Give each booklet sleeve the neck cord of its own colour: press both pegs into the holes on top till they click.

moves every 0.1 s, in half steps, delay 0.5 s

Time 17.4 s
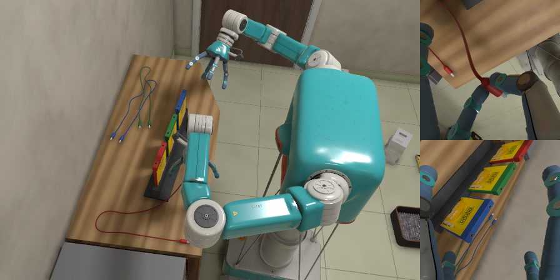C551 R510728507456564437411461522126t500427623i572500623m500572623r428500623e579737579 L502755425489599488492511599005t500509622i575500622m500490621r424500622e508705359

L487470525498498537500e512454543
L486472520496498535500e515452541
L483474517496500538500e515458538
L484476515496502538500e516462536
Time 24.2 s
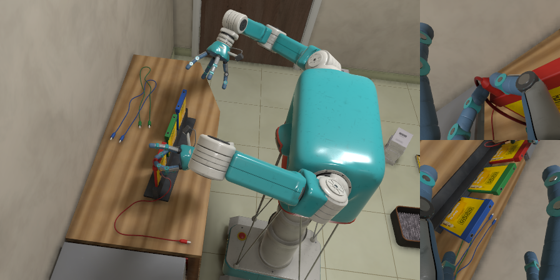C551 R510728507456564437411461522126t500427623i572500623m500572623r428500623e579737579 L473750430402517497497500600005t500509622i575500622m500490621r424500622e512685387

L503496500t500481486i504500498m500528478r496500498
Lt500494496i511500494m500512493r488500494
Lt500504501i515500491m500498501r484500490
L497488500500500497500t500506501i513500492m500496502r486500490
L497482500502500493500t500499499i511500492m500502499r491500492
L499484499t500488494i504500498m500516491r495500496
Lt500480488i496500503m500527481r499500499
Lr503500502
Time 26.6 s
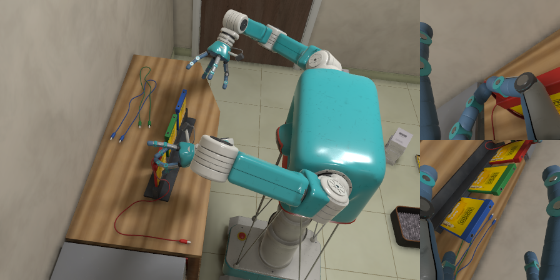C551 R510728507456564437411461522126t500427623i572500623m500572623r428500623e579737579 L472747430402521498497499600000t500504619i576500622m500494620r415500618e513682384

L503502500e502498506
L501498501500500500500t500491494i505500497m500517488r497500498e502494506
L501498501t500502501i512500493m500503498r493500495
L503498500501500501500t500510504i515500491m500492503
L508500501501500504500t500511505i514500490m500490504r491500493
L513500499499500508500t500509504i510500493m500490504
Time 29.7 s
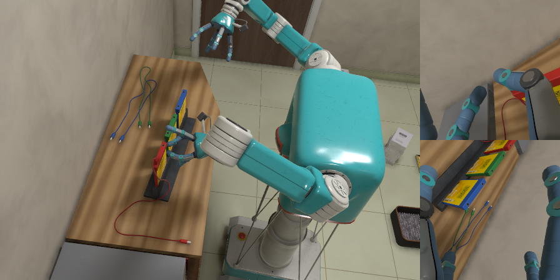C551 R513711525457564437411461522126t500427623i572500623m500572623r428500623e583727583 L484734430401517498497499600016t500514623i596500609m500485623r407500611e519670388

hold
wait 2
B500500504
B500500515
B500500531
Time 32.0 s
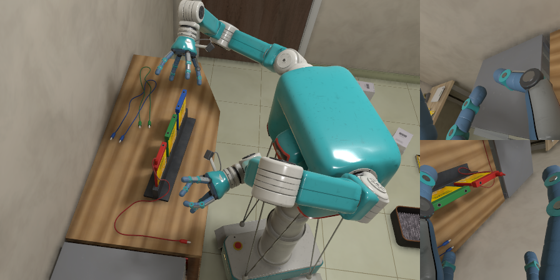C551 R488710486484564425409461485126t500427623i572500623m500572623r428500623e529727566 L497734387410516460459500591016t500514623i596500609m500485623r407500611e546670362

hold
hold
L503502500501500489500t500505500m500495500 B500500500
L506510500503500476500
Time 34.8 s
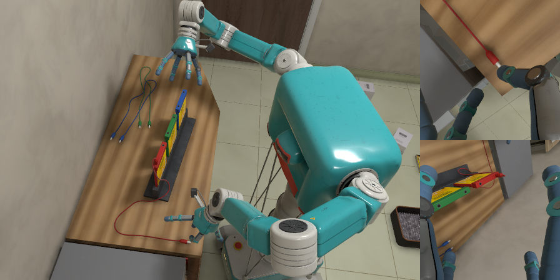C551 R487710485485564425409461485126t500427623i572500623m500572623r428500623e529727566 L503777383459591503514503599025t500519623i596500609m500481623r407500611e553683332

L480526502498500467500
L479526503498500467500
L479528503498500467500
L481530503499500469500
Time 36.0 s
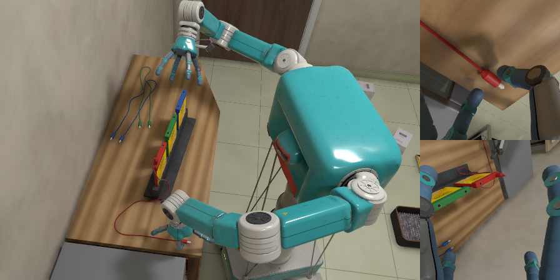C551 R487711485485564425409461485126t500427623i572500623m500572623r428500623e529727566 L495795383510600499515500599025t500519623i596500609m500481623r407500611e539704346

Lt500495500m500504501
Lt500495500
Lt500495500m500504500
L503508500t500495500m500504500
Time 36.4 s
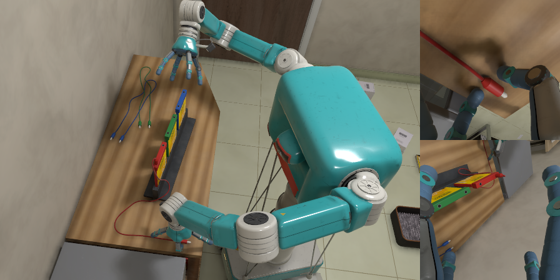C551 R488710485485564425409461485126t500427623i572500623m500572623r428500623e529727566 L495796383510600499515499599022t500518623i596500609m500482623r407500611e539705347

Lt500495500m500504500
Lt500496498m500507497r498500498
Lt500488492i497500503m500519489r500500499
Lt500481486i495500504m500528479r502500502
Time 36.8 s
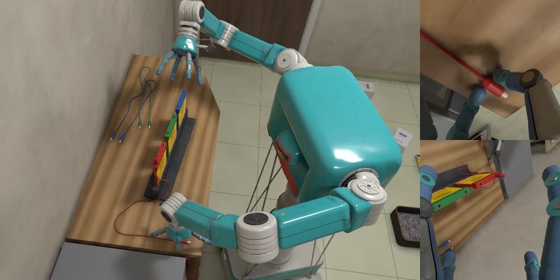C551 R488711485485564425409461485126t500427623i572500623m500572623r428500623e529727566 L495796383510600499515500599013t500512623i596500609m500486623r407500611e539705346

Lt500481486i495500504m500528479r504500503
L504502499t500481486i495500504m500528479r504500503
L503488497i495500504r504500503
L503470497t500481487i495500504r505500503
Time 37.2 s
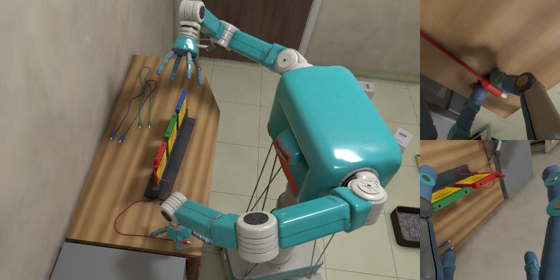C551 R488711485485564425409461485126t500427623i572500623m500572623r428500623e529727566 L495796383510600499515499599009t500510623i596500609m500487623r407500611e539705347

L503454500i495500504e506466498
L501450501i494500504
L501454501i494500504r504500502
L501460499i496500502r505500503
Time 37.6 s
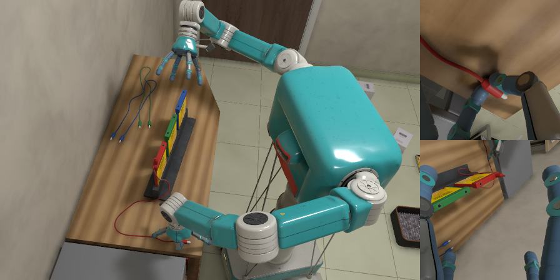C551 R487711485485564425409461485126t500427623i572500623m500572623r428500623e529727566 L495796383510600499515500599006t500508622i592500612m500489622r412500615e539705346

L501476499i497500502r505500503
L501490501
Li497500502
Li499500500
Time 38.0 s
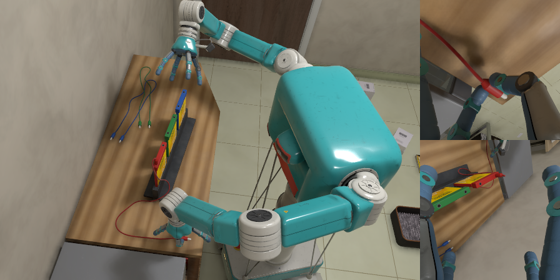C551 R488710485485564425409461485126t500427623i572500623m500572623r428500623e529727566 L495787383510600499515500599006t500508622i585500617m500489622r417500618e540698345

L503496500501502501500t500478484m500532475
L503494503509504508500t500476481m500534471
L504490507519504513500i497500501m500535470
L505488509526506517500t500476480i496500502
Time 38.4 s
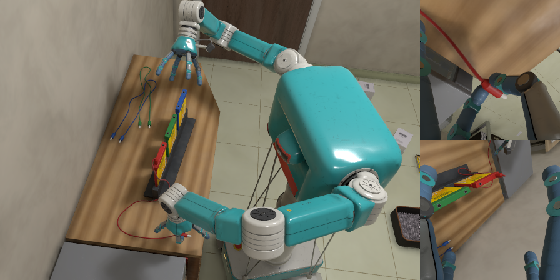C551 R487711485485564425409461485126t500427623i572500623m500572623r428500623e529727566 L495784383510599499515500599006t500508622i581500620m500489622r422500621e541696345

L505488509529508520500i496500502
L506488510531508520500
L505486512531506520500
L504486510530506522500
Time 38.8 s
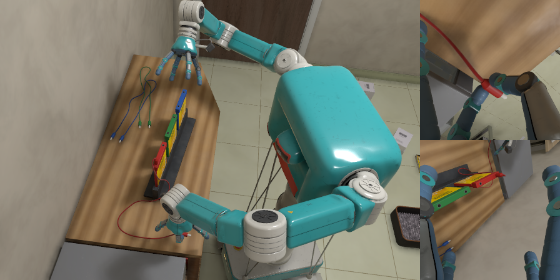C551 R487711485485564425409461485126t500427623i572500623m500572623r428500623e529727566 L495783384505600506517493598006t500508622i580500620m500489622r422500621e543696341

L503486513528508523500
L505488514530506524500
L505488512528504526500
L505486512528504526500
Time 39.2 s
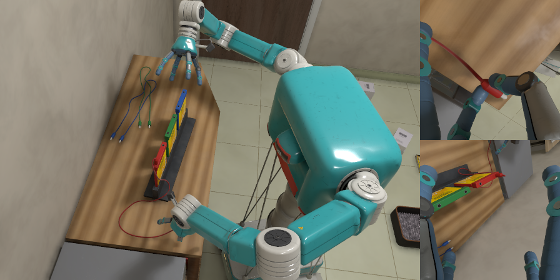C551 R487711485485564425409461485126t500427623i572500623m500572623r428500623e529727566 L495781387491595528525474593006t500508621i576500622m500489622r422500621e550697329

L505484514527504527500t500477482i499500500m500535469e529528469
L503486516524504527500e526526475
L503484519525502528500e523532477
L505484517525500528500
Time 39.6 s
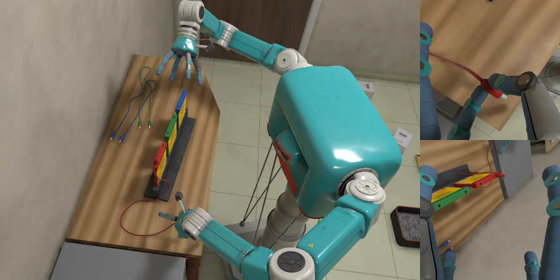C551 R487711485485564425409461485126t500427623i572500623m500572623r428500623e529727566 L496778390476584549535460585006t500508621i576500622m500488622r422500621e557702320

R503496500 L503482519524498530500
L504484523522496531500
L504480526519496531500
L504476529519494531500
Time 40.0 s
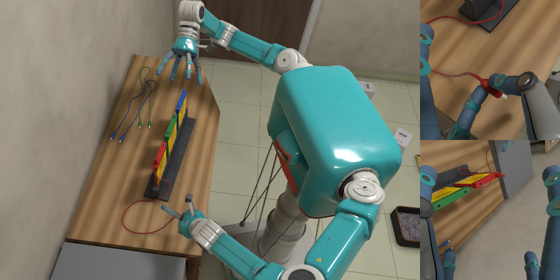C551 R487711485485564425409461485126t500427623i572500623m500572623r428500623e529727566 L496775394462566565546453575006t500508621i575500622m500489622r422500621e563708314

L503474527518490532500
L502472530516488534500
L502470533514486533500
L503464540509482532500
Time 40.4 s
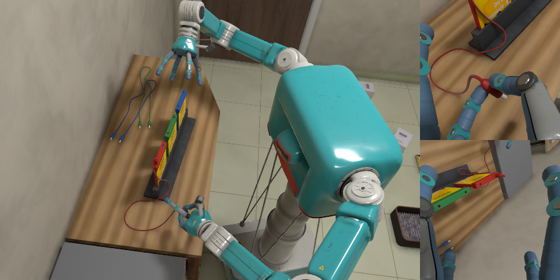C551 R488711485485564425409461485126t500427623i572500623m500572623r428500623e529726566 L496771399448544573556453568006t500508621i575500622m500489622r422500621e564710313

L504460544507478532500
L503454548502476530500
L502450554497474527500e450502558
L503442564491472524500
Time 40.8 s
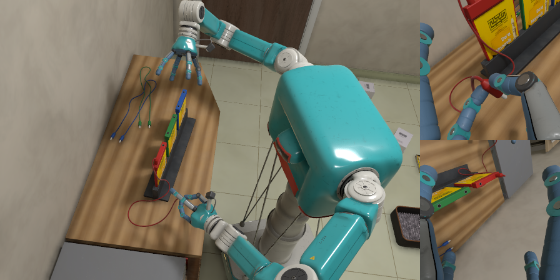C551 R488711485485564425409461485126t500427623i572500623m500572623r428500623e529726566 L496765406434520572561459568006t500508621i575500622m500489622r422500621e559709317

L503436572487470519500m500536468
L499430578485470513500
L496432581483472507500
L491434583480474502500
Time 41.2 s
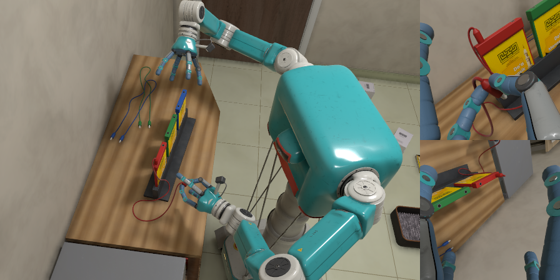C551 R488711485485564425409461485126t500427623i572500623m500572623r428500623e529727566 L496755416420503559556471577006t500508621i575500622m500489622r422500621e550711326

L483436584480478496500
L472442583481482490500
L460450578482486486500e501428598
L455464564487490485500e513418587
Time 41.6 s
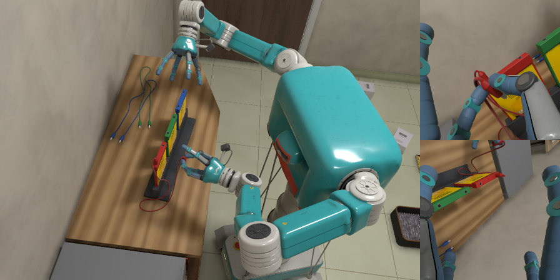C551 R488710485485564425409461485126t500427623i572500623m500572623r428500623e529727566 L495741433409499541541486590006t500508621i575500622m500489622r422500621e538706347

L460476546491494487500e515442562
L477488523e508476527
hold
hold
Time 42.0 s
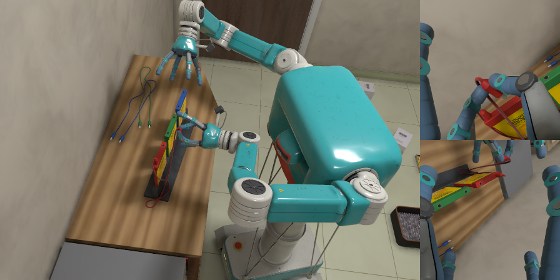C551 R487711485485564425409461485126t500427623i572500623m500572623r428500623e529727566 L487728452404511526526499597006t500508621i575500622m500489622r422500621e535693370

hold
hold
hold
hold
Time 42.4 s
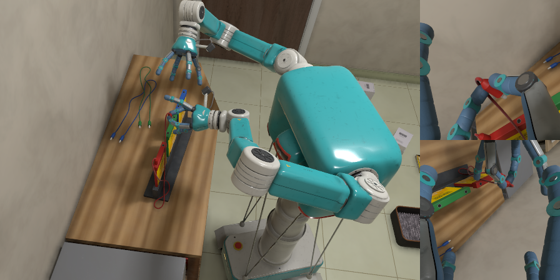C551 R488711485485564425409461485126t500427623i572500623m500572623r428500623e529727566 L483726457404516524524500597006t500508621i575500622m500489622r422500621e537686379

hold
L497518487
L492538475
L490548471
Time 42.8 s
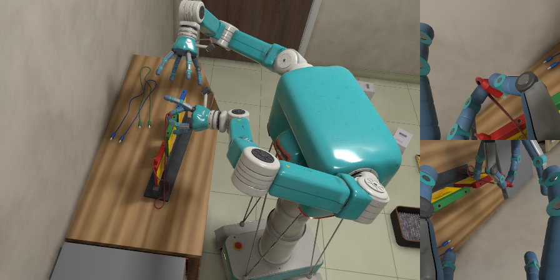C551 R488710485485564425409461485126t500427623i572500623m500572623r428500623e529727566 L483726456404516524524500597006t500508621i575500622m500489622r422500621e537686379

L489548475499500499500
L490542485
L492534497
L496520501
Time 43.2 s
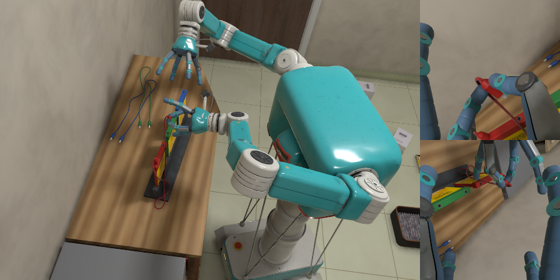C551 R488711485485564425409461485126t500427623i572500623m500572623r428500623e529727566 L482730454404516524524500597006t500508621i575500622m500489622r422500621e537688377

L499504501
hold
hold
L500510497
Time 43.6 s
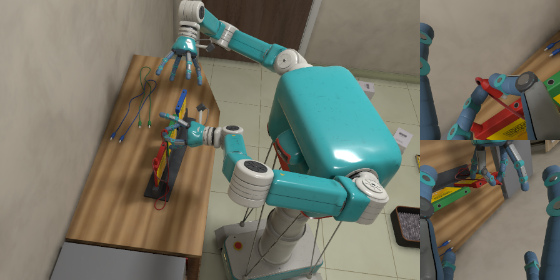C551 R487711485485564425409461485126t500427623i572500623m500572623r428500623e529727566 L479741450404517524524500597006t500508621i575500622m500489622r422500621e535694375

L500522494t500477483m500536467
L498522494
L493514495
L492510497t500476480m500535469
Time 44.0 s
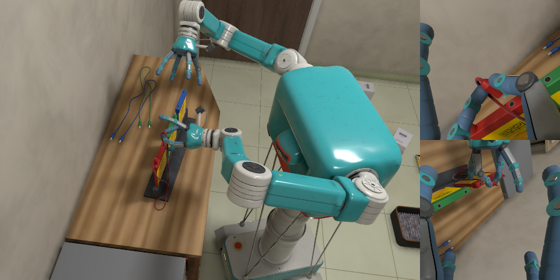C551 R488710485485564425409461485126t500427623i572500623m500572623r428500623e529727566 L479741450404517524524501597006t500508621i575500622m500489622r422500621e535695376

L495508497
L499508499
L506508500
L506510500
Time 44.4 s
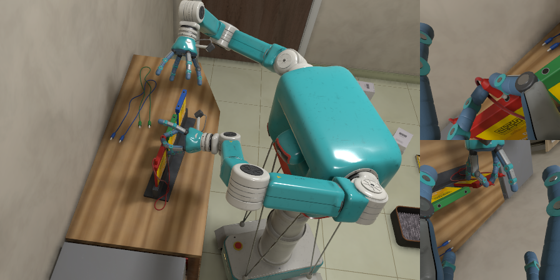C551 R487711485485564425409461485126t500427623i572500623m500572623r428500623e529727566 L478746449404517524524500597006t500508622i575500622m500489622r422500621e534698375

L506512500
L503514500499498496500
L503514500
L503514500499500496500
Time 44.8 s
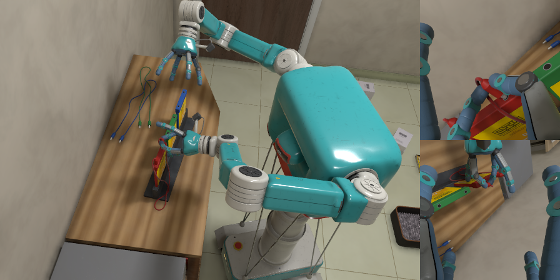C551 R488710485485564425409461485126t500427623i572500623m500572623r428500623e529727566 L477748449404517524524501597006t500508621i575500622m500489622r422500621e534700375

hold
L501508499
L503504500500500500500
L503504500
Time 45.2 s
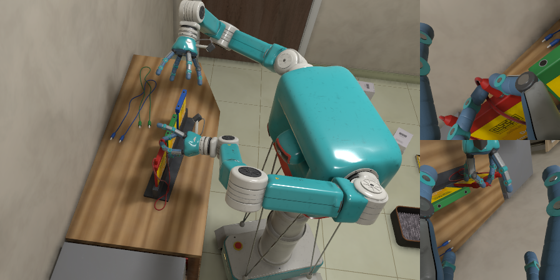C551 R488710485485564425409461485126t500427623i572500623m500572623r428500623e529727566 L477749449404517523523501597006t500508621i575500622m500489622r422500621e534701376

hold
hold
L501500499t500477482i501500500m500534471r499500499
L501498499500500500500t500486491i508500496m500524484r493500496
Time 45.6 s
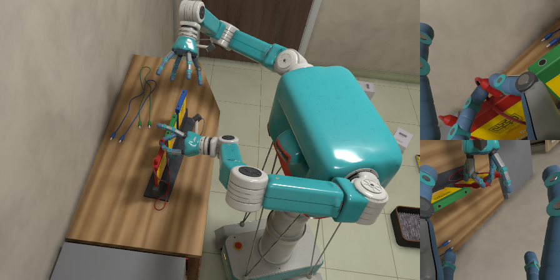C551 R488711485485564425409461485126t500427623i572500623m500572623r428500623e529727566 L477749449404517523523501597006t500508621i575500622m500489622r422500621e534701376

Lt500500499i515500491m500507497r486500491
L500496500500498500500t500506502i515500491m500497501r485500490
L500490500499500496500t500506501i511500492m500496501r488500491
L500482500501500492500t500505501i508500494m500496501
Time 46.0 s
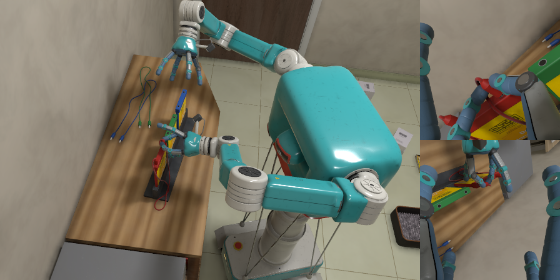C551 R488711485485564425409461485126t500427623i572500623m500572623r428500623e529727566 L477749449404517523523501597006t500508621i576500621m500489622r422500621e534701376

L500484500500500494500t500502501
L501492501m500499500
Lt500499500i501500499m500501500
Lt500495500m500504500
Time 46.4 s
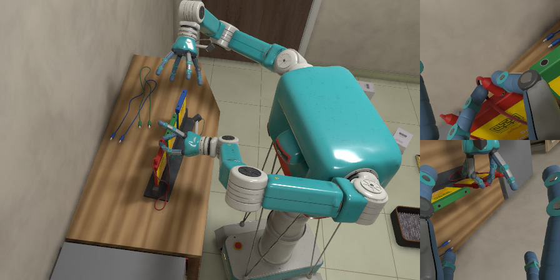C551 R487711485485564425409461485126t500427623i572500623m500572623r428500623e529727566 L477748449404519523523501597015t500514623i592500612m500486623r406500610e534700376

Lt500494500m500505500
Lt500494500m500505500
Lt500494500m500506500
Lm500506500
